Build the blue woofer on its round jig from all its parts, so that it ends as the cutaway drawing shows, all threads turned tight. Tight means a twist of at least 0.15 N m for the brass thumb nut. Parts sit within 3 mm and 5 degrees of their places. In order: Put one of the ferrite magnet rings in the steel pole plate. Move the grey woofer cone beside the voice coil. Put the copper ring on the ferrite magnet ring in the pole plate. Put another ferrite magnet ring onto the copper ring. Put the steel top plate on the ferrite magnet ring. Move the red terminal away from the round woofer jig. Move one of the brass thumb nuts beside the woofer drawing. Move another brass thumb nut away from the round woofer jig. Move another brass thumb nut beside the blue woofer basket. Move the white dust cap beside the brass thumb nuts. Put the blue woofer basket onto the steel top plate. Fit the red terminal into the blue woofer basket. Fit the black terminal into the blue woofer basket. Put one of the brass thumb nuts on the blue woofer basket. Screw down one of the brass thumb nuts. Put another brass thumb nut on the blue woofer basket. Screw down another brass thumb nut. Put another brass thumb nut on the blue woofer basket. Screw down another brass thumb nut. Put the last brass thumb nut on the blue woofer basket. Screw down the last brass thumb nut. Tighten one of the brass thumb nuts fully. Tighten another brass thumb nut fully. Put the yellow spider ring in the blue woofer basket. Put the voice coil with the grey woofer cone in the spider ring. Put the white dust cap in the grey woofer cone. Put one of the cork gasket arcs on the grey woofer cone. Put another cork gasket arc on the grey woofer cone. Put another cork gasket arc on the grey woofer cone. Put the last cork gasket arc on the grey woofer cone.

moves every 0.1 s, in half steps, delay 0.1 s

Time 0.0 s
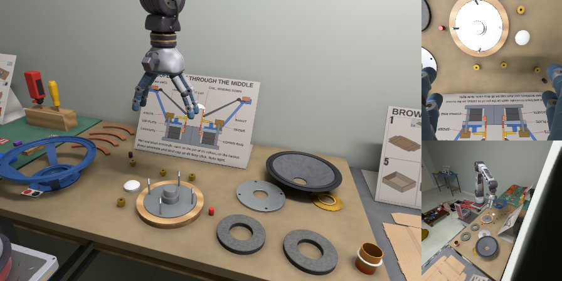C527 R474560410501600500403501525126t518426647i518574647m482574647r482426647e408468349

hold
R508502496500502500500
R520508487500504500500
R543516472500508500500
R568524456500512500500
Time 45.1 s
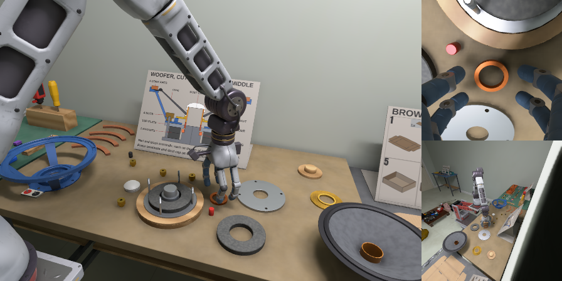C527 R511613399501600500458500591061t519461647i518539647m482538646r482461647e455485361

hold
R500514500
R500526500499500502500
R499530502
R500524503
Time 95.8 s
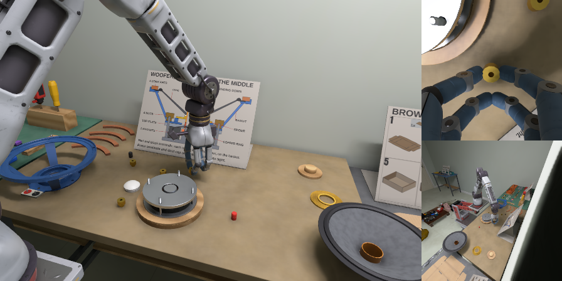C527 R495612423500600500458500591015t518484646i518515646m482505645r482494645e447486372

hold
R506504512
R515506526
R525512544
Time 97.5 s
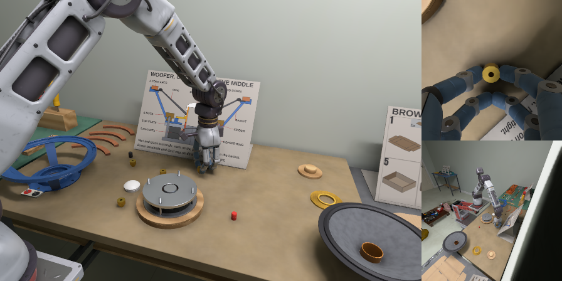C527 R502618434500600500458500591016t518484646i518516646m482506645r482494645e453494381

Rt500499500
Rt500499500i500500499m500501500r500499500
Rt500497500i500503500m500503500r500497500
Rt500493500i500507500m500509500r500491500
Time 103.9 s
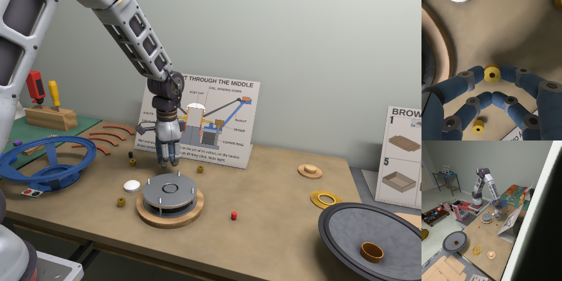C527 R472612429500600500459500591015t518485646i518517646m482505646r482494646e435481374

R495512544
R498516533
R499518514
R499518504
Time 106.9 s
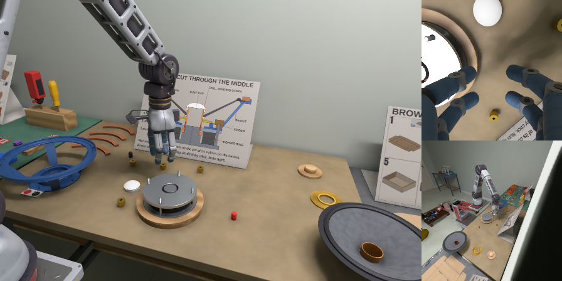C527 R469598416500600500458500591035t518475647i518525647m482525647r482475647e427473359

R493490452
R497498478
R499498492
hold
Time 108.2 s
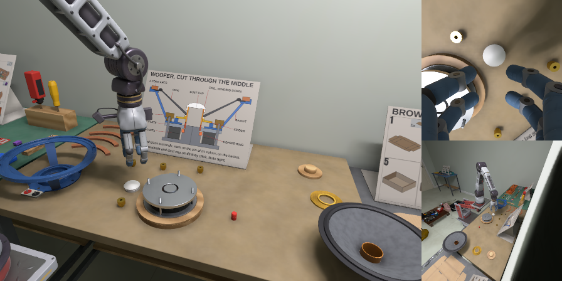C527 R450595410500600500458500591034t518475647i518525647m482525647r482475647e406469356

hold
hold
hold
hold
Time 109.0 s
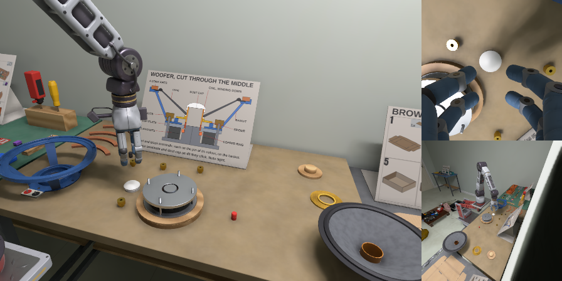C527 R448596409500600500464500593034t518475647i518525647m482525647r482475647e404469356

R496508479500566500500
R495510476500574500500
R495510476500574500500
R494510475500574500500
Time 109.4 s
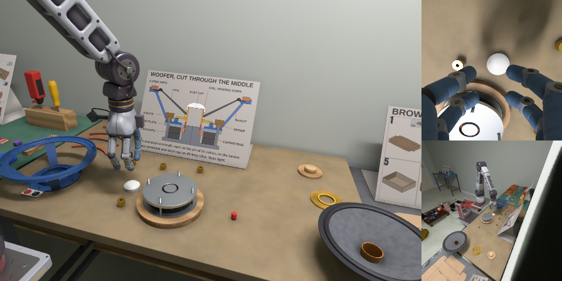C527 R447598405500600500511500599034t518475647i518525647m482525647r482475647e404469354

R495510474500576500500
R496510475498576499500
R495512474498574499500
R494512475500574500500
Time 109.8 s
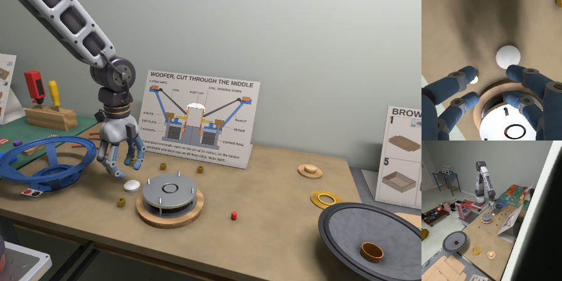C527 R446600400500600500561500580034t518475647i518525647m482525647r482475647e403468352

R494514475500576500500
R495514476500576500500
R494516475500574500500
R495514476500574500500
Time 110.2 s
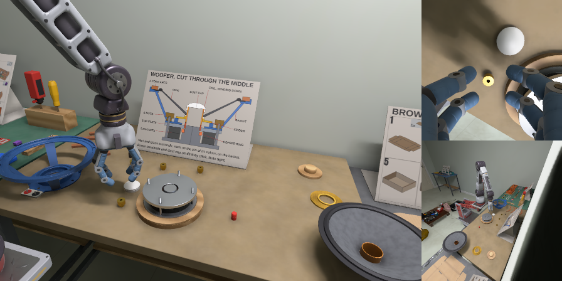C527 R445603394500600500593500537034t518475647i518525647m482525647r482475647e403468351

R494516475500574500500
R496514475500576500500
R495516474500576500500
R495516476500574500500
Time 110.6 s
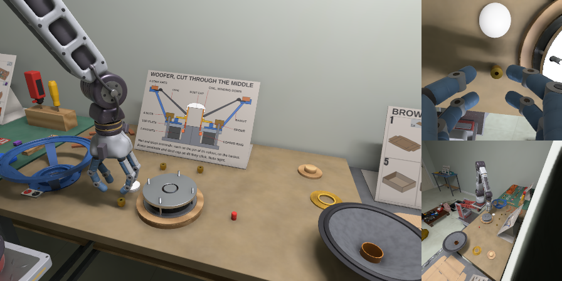C527 R444606389500600500599500483034t518475647i518525647m482525647r482475647e403468350

R494518478498568499500
R498522483498550499500
R497524490500528500500
R498518496
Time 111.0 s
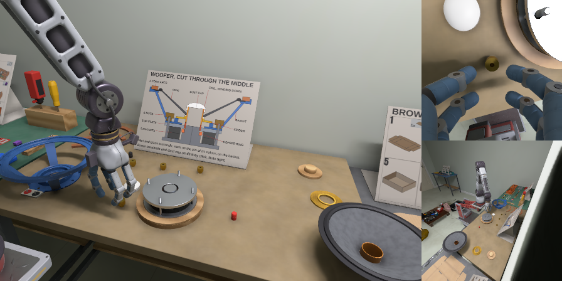C527 R444610385500600500583500444034t518475647i518525647m482525647r482475647e405468350

R500506500500502500500
hold
R500500500
R500502500
R502514501
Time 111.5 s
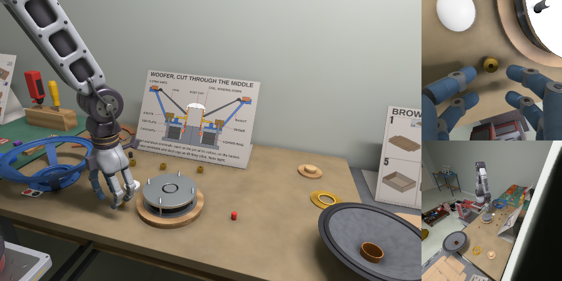C527 R443612385500600500582500442034t518475647i518525647m482525647r482475647e406469351

R500526503
R500530503
R500524503
R500514500
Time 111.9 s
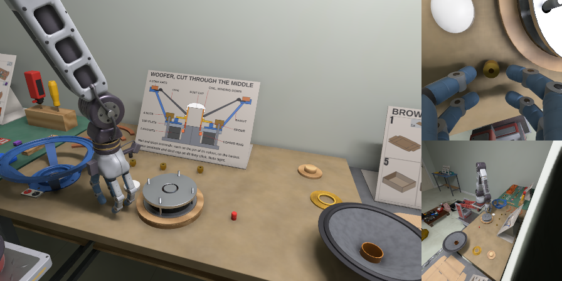C527 R444616385500600500582500442034t518475647i518525647m482525647r482475647e410470355

hold
hold
hold
Rt500504500i500496500m500496500r500504500
Rt500505500i500495500m500494500r500505500
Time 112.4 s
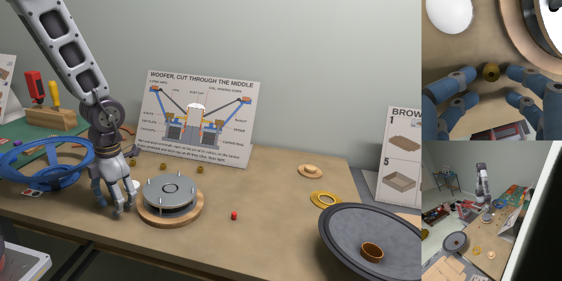C527 R444618385500600500582500442034t518475647i518525647m482525647r482475647e411471356

Rt500505500i500495500r500505500
Rt500505500i500495500m500494500r500505500
Rt500505500i500495500m500494500r500505500
Rt500505500i500495500m500494500r500505500
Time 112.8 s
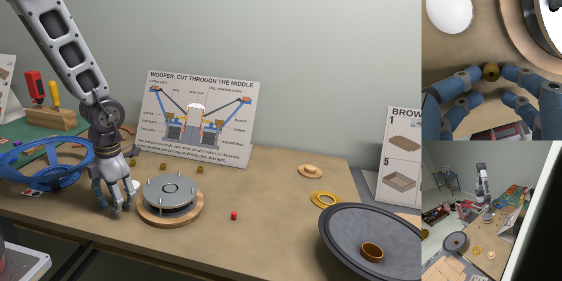C527 R444618385500600500582500442021t518482647i518519647m482518647r482481647e411471356

Rt500505500i500495500m500494500r500506500
Rt500500499i500499500m500494500r500506500
Rt500499500m500494500r500506500
Rm500494500r500506500
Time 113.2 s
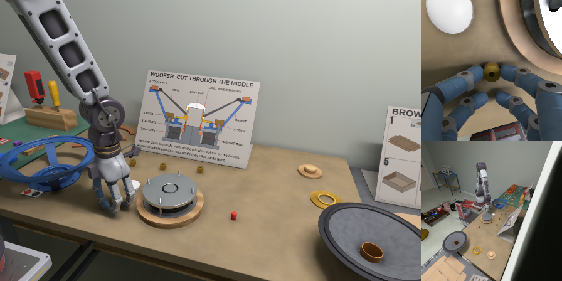C527 R444618385500600500582500442018t518483647i518517648m482511647r482488647e411471356

Rm500494500r500506500
Rt500502499i500497499m500498499r500502499
Rt500506498i500491497m500493497r500506497
Rt500510496i500485494m500488493r500512493
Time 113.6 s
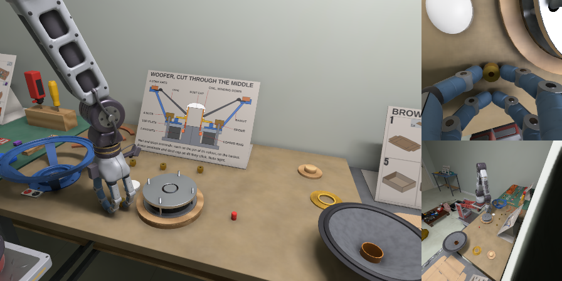C527 R444618385500600500582500442018t518483647i518517647m482506647r482492647e411471356

Rt500513495i500482492m500484491r500515492
Ri500483493m500485492
Ri500483493
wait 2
R500494500
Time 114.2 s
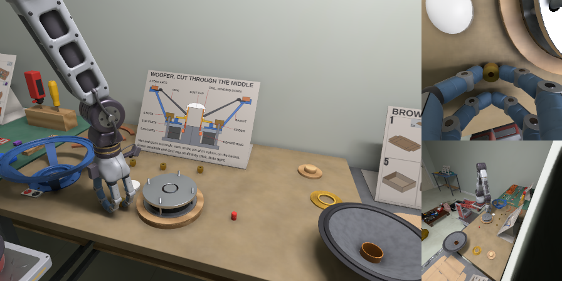C527 R444618385500600500582500442015t518484646i518515646m482505646r482494646e411471356

R500484500
R500476500
R500470503
R499476502
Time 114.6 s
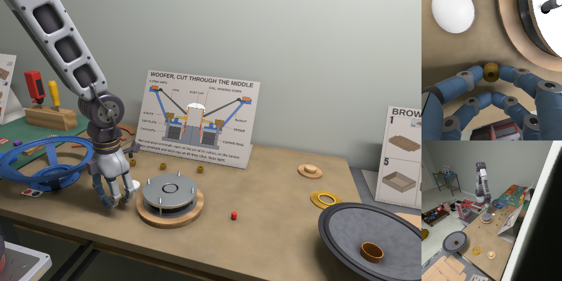C527 R443614385500600500582500442015t518484646i518515646m482505646r482494646e409470354

R500486500
R501498498499500502500
hold
hold
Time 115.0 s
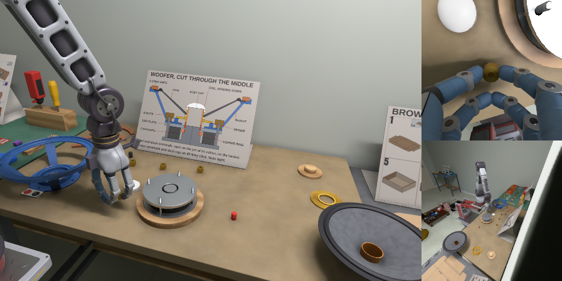C527 R444612385500600500582500442015t518484646i518515646m482505646r482494646e407469352

R494500508500486500500
R490500517500468500500
R482500527500448500500
R476502535500432500500
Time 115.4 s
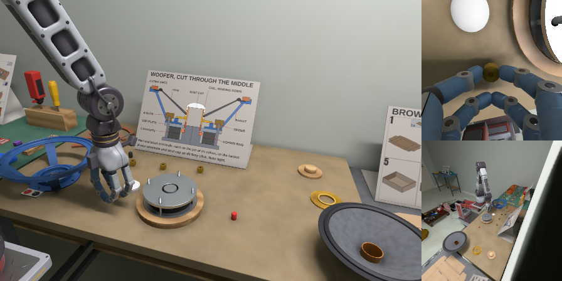C527 R442612388500600500589500455015t518484646i518515646m482505646r482494646e407469353

R473504540502424501500
R473506540502422501500
R474508538502424501500
R477510538502428501500
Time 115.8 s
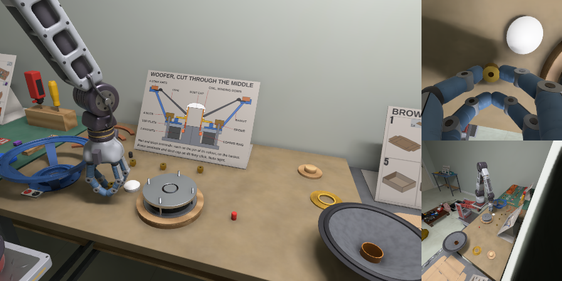C527 R436613396500600500600500508015t518484646i518515646m482505646r482494646e405470357

R483512530502446501500
R490516517500466500500
R495518506
R497520500502496501500
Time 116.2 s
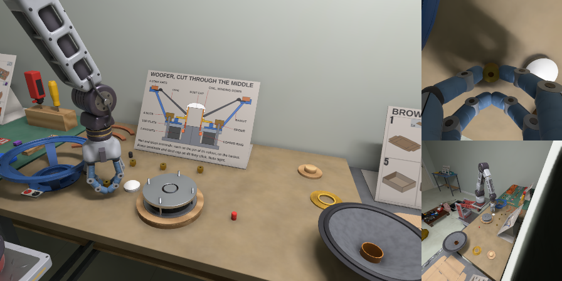C527 R433616401500600499591500542015t518484646i518515646m482505646r482494646e406471362

R498514499
hold
hold
hold
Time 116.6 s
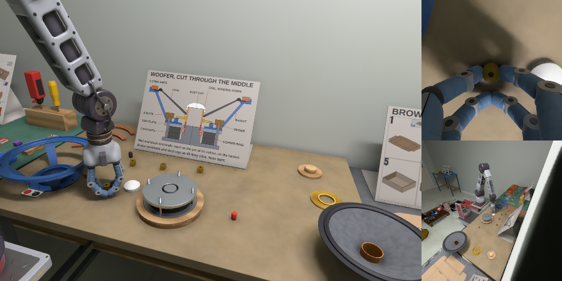C527 R433618401499600500591501542015t518484646i518515646m482505646r482494646e407472364

Rt500506498i500491497m500493497r500508497
Rt499500500i500499500m500499500r500501500
R500500500498500499500t500499500i500501500m500501500r500499500
hold
Rt500499499i500501499m500500499r500499499
Rt500499500i500501500m500501500
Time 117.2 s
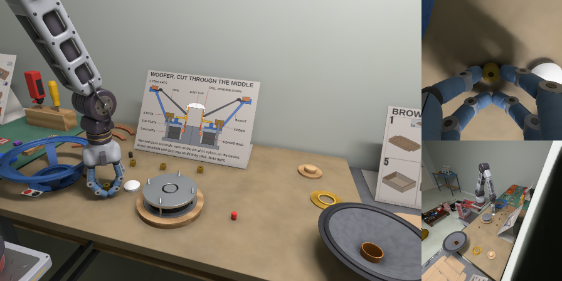C527 R433618401500600500591500542018t518482647i518517647m482507646r482492646e407472364

Rt500495500i500505500m500505500r500495500
Rt500492500i500508500m500512500r500488500
Rt500492500i500508500m500517500r500485501
Rt500496500i500505500r500488501
Rt500499500i500501500m500508501
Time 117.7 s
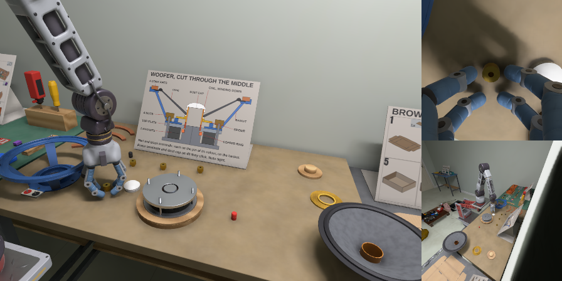C527 R433618401500600500591500542033t518475647i518524646m482517646r482482646e407472364

Rt500502500
R500494500
R500480500t500501500
R500470500
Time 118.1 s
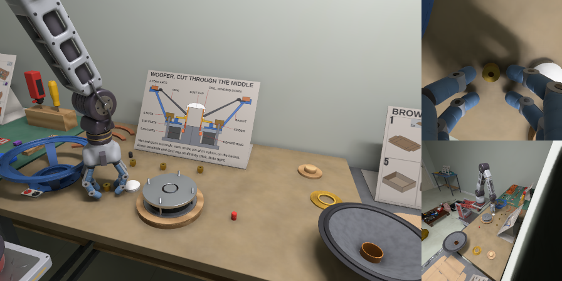C527 R433617401500600500591500542034t518475647i518525646m482525647r482476647e407472364

R500468500
R500476500
hold
hold
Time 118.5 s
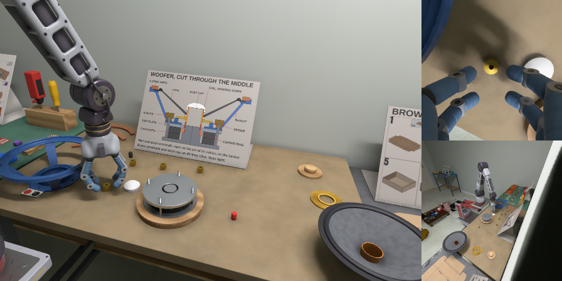C527 R433612401500600500591500542034t518475647i518525646m482525647r482475647e403470359

hold
R503482502500498500500t500496500i500503500m500504500r500496500
R506468505500492500500t500493500i500507500m500507500r500492500
R523470512500474500500t500491500i500509500m500510500r500490500
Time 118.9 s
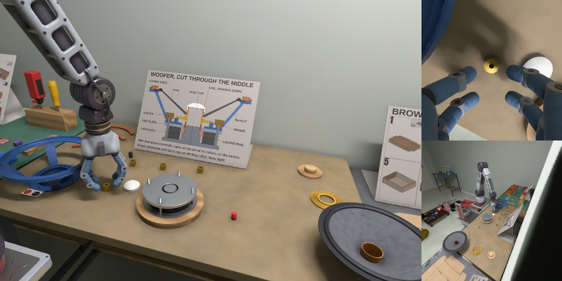C527 R433610401500600500591500542036t518474647i518526646m482525647r482475647e403470358

R543490522500456500500m500507500r500493500
R560510530500440500500
R562524531500436500500
R545532524500452500500
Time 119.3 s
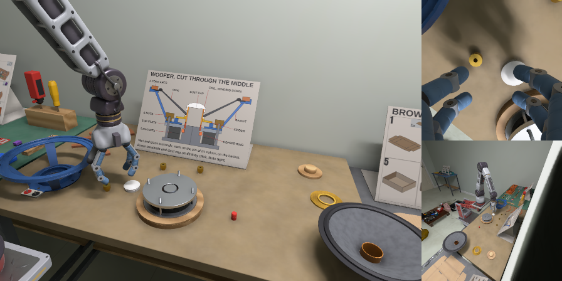C527 R441607405500600500575500566052t518465647i518534646m482534647r482466647e406470359

R523532512501474498500
R509520504
hold
R500500500500500500500
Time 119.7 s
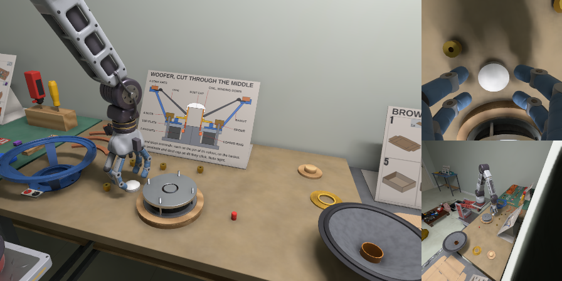C527 R447613408500600500558500582053t518465647i518534646m482535647r482465647e412474365

hold
R500504500
R502514501
R500526503
R500530503502500501500
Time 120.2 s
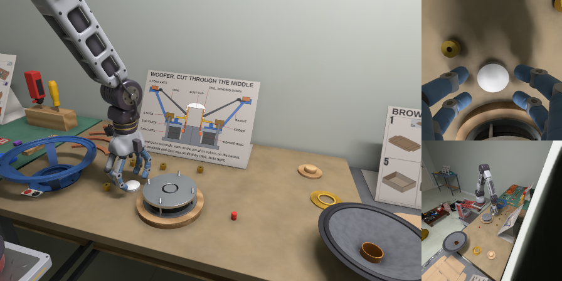C527 R448614408500600500558500582053t518465647i518534646m482535647r482465647e413475366

R500526500
R500514500
R500504500
hold
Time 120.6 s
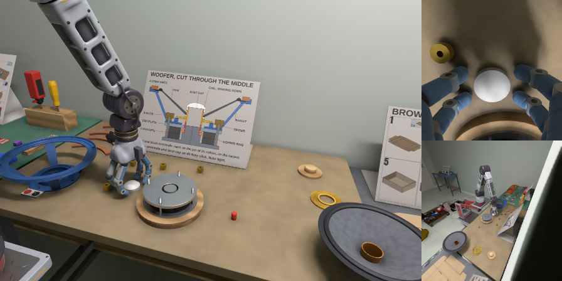C527 R448619409499600500558500582053t518465647i518534646m482535647r482465647e416477370

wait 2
Rt500502500i500498500m500498500r500502500
Rt500505500i500495500m500495500r500505500
Rm500495500
Rt500505500i500495500m500494500r500505500
Rt500505500i500495500m500494500r500505500
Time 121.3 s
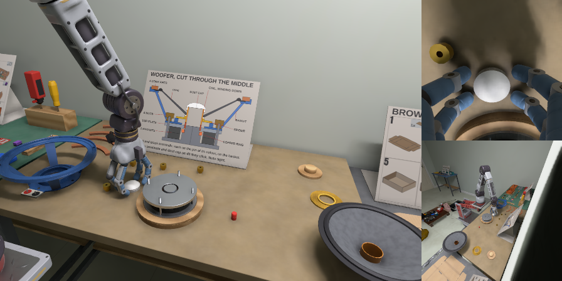C527 R448619409500600500558500582046t518469647i518531647m482531647r482469647e416477370

Rt500505500i500495500m500494500r500505500
Rt500505500i500495500m500494500r500505500
Rt500505500i500495500m500494500r500505500
Rt500505500i500495500m500494500r500505500
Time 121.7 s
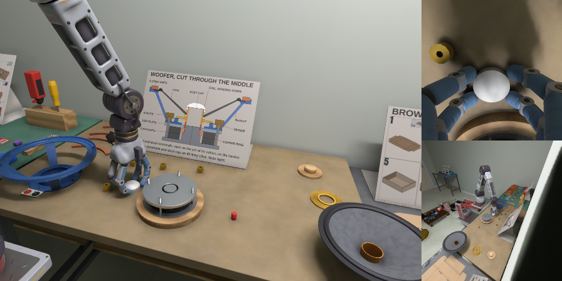C527 R448619409500600500558500582034t518475647i518525646m482524647r482474647e416477370

Rt501500500i500495500m500499499r500505500
Rt500502499i500498499m500495498r500503499
Rt500507498i500492497m500489496r500509497
Rt500512496i500486495m500483494r500515494
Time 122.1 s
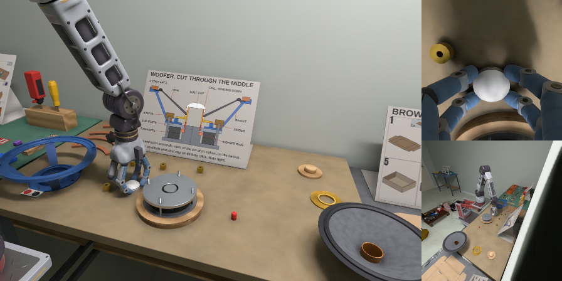C527 R448619409500600500558500582029t519477647i518522647m482523647r482477647e416477370

Rt500513496i500484495m500481494r500518494
hold
Rr500516495
Rt499511496
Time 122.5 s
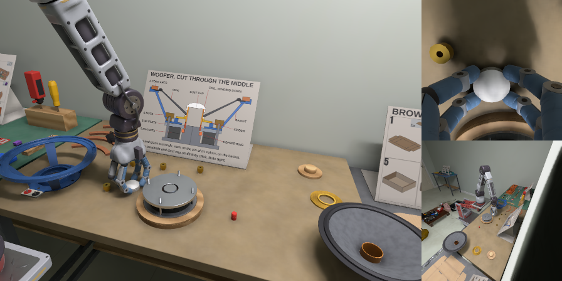C527 R448619409499600500558500582026t519479646i518521646m482521646r482478646e416477370

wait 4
R500498500
R500490500
R500480500
R500472500
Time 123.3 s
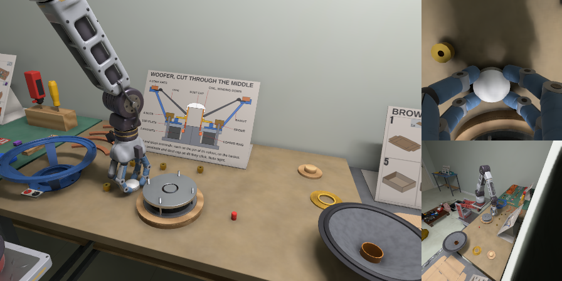C527 R448618409499600500558500582026t519479646i518521646m482521646r482478646e415476369

R500472500
R500482500
hold
hold
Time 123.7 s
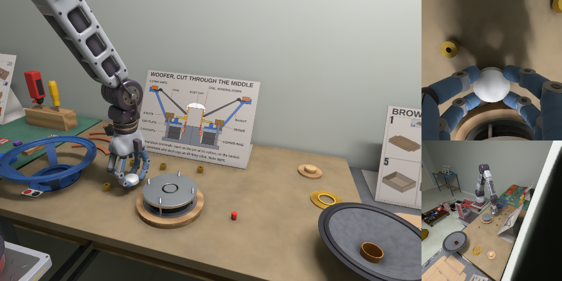C527 R448613409500600500558500582026t519479646i518521646m482521646r482478646e413474366

hold
R494500508500514500500
R488500516500528500500
R478500526500548500500
R473500532500564500500
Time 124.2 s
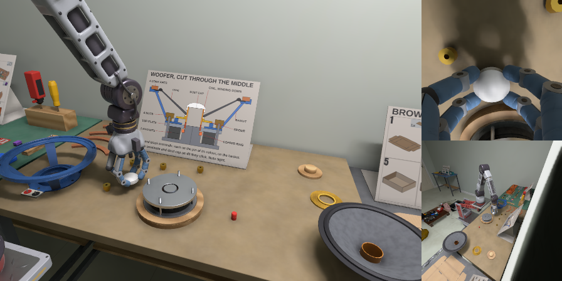C527 R446613410500600500565500576026t519479646i518521646m482521646r482478646e412474367

R470506537500570500500
R471512536500568500500
R478518526500550500500
R488522513500528500500
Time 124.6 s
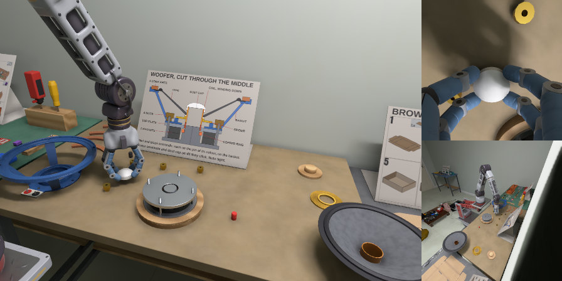C527 R441614417500600500592500538026t519479646i518521646m482521646r482478646e410476371

R495524506502512501500
R497522500
R500514500
R500504500500500500500
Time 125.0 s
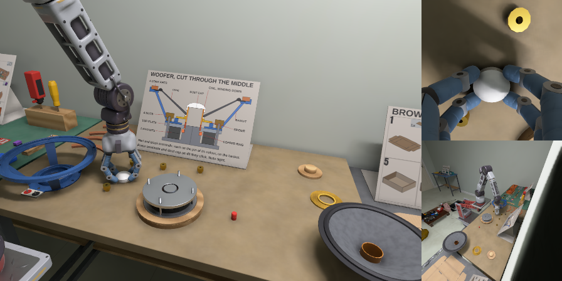C527 R439619419500600501597500525026t519479646i518521646m482521646r482478646e411478375

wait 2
Rt500508497i501488496m501487496r501512496
Rt500503499i500496499m500495499r500504499
Rt500499500i500501500m500501500r500499500
hold
Ri500501500m500501500
Rt500499500i500501500m500501500r500499500
Rt500497500i500503500m500503500r500497500
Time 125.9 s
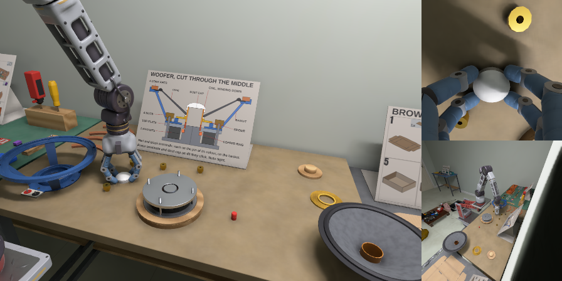C527 R439619419500600501597500525029t519477646i518522646m482523646r482476646e412478375

Rt500492500i500507500m500508500r500493500
Rt500488500i500511500m500513500r500488500
Rm500516500r500486500
Rt500496500i500506500m500514500r500488500
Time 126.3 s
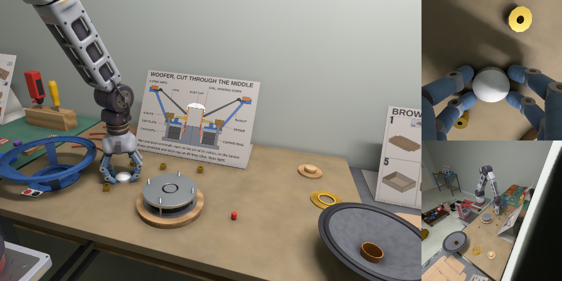C527 R439619419500600501597500525044t519469646i518529646m482528646r482470646e412478375

Ri500503500m500510500r500492500
R500500500
R500488500m500502500r500498500
R500476500m500499500r500503500
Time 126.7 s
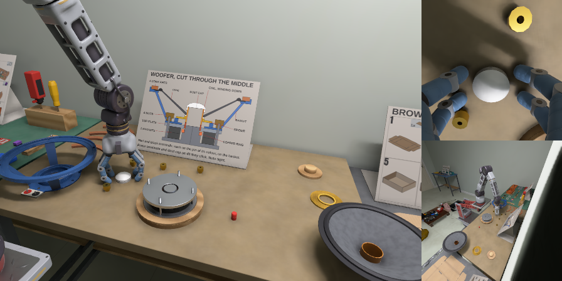C527 R439619419500600501597500525053t519465646i518534646m482541646r482459646e412478375

R500468500m500495500r500506500
R500470500m500494500
R500480500r500504500
hold
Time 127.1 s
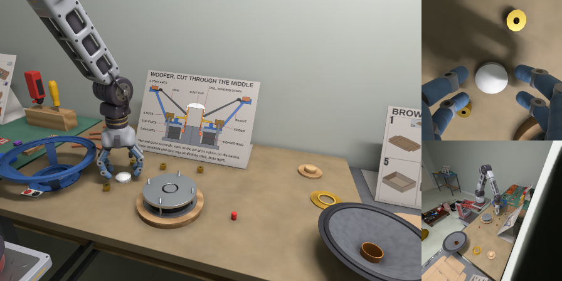C527 R439614419500600501597500525054t519465646i518535646m482538646r482463646e409475371

hold
R502486501t500498500i500503500m500501500r500498500
R500468500t500494500i500506500m500505500r500495500
R497438500t500491500i500509500m500508500r500491500
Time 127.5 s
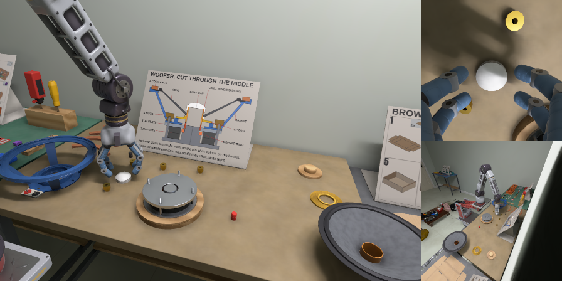C527 R439612419500600501597500525054t519465646i518535646m482536646r482464646e408475370

R492420501500496500500t500489500i500511500m500511500r500489500
R470422500500482500500t500489500i500511500m500511500r500489500
R446442499500466500500t500489500i500512500m500512500r500489500
R417462498497452500500t500489500i500511500m500511500r500489500
